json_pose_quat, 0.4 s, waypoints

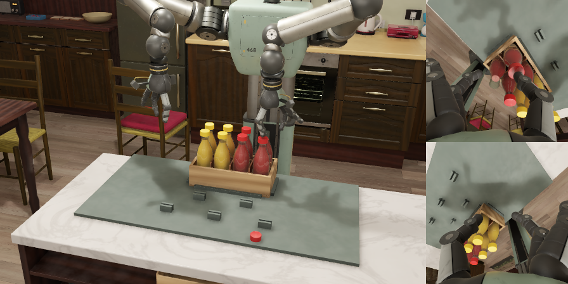R 481 -301 269, -1 1 -100, -72 -69 0, 53, tips 0 -36 145, 23 102 129, 0 35 147, -23 103 129. L 426 76 239, -8 7 -99, 69 -72 -10, 57, tips 0 41 147, 23 -100 132, 0 -34 147, -23 -100 131. Base. Camera 1870 228 824, -89 -22 -41, -25 97 1
{"right": {"position": [0.481, -0.301, 0.269], "rotation": [0.001, -0.920, 0.392, 0.005], "gripper": 0.053, "thumb": [0.000, -0.036, 0.145], "index": [0.023, 0.102, 0.129], "middle": [0.000, 0.035, 0.147], "ring": [-0.023, 0.103, 0.129]}, "left": {"position": [0.426, 0.076, 0.239], "rotation": [0.045, -0.927, -0.372, 0.024], "gripper": 0.057, "thumb": [0.000, 0.041, 0.147], "index": [0.023, -0.100, 0.132], "middle": [0.000, -0.034, 0.147], "ring": [-0.023, -0.100, 0.131]}, "base": [0.000, 0.000, 0.000]}

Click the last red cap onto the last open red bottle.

{"right": {"position": [0.480, -0.301, 0.270], "rotation": [0.002, -0.920, 0.393, 0.004], "gripper": 0.054, "middle": [0.000, 0.034, 0.146], "ring": [-0.023, 0.103, 0.128]}, "left": {"position": [0.459, 0.076, 0.250], "rotation": [0.052, -0.927, -0.371, 0.027], "gripper": 0.053, "thumb": [0.000, 0.037, 0.145], "index": [0.023, -0.103, 0.129], "middle": [0.000, -0.035, 0.147], "ring": [-0.023, -0.104, 0.128]}, "base": [0.000, 0.000, 0.001]}
